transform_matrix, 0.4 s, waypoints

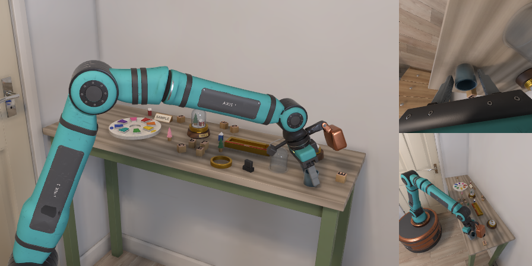R 521 -719 27, 21 -34 -92, 85 53 0, 57. Camera -723 -836 662, 86 34 -38, 37 -93 1
matrix: -0.490 0.845 0.213 0.521 0.774 0.534 -0.340 -0.719 -0.401 -0.001 -0.916 0.027; gripper: 0.057

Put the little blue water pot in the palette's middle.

matrix: -0.490 0.845 0.213 0.521 0.774 0.534 -0.339 -0.719 -0.400 -0.001 -0.916 0.027; gripper: 0.036
